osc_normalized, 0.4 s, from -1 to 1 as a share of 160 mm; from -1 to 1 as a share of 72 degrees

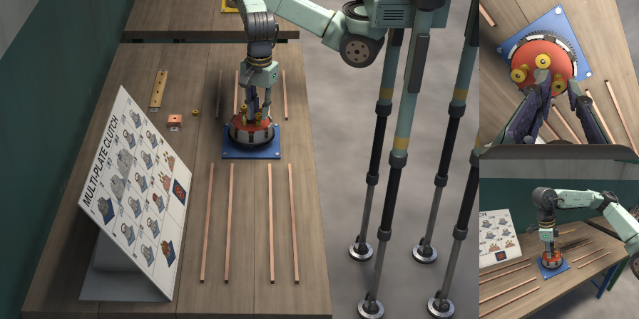R 524 261 116, 0 0 -100, -87 50 0, 23. Base. Camera 535 1713 1052, 2 -80 -60, -100 -2 -1

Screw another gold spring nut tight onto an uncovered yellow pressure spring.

[0.000, 0.000, 0.000, -0.001, 0.000, 0.071, 0.62, 0.000, 0.000, 0.000]
